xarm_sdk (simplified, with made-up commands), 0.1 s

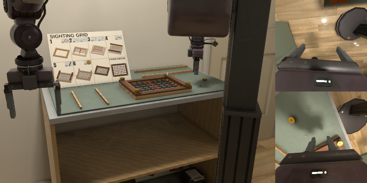R 74 -487 95, 0 0 -100, -19 98 0, 39. L 450 328 162, 0 0 -100, -88 -47 0, 110. Base. Camera -15 939 463, 26 -91 -32, -96 -27 0
right.set_servo_cartesian([74.5, -486.9, 94.8, 179.9, -0.2, -169.0])
right.set_gripper_position(300)
left.set_servo_cartesian([449.7, 328.5, 161.6, 179.9, 0.1, -62.2])
left.set_gripper_position(850)
base.move(0.0, 0.0, 0.0)

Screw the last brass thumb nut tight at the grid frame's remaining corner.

right.set_servo_cartesian([64.3, -517.5, 95.3, 180.0, 0.0, -144.5])
left.set_servo_cartesian([449.6, 328.6, 161.5, 179.9, 0.1, -62.2])
base.move(0.0, 0.1, 0.0)
